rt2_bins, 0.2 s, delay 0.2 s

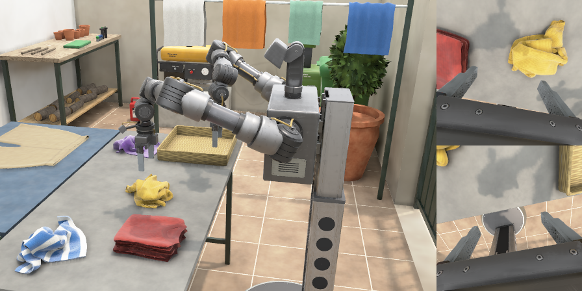R 350 -154 208, 1 0 -100, 0 -100 0, 110. L 576 126 205, 1 0 -100, 0 -100 0, 110. Base. Camera 45 1690 923, 15 -92 -37, -99 -17 1

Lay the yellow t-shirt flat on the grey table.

0 130 128 128 128 129 128 0 130 128 128 128 129 128 0 138 128 126
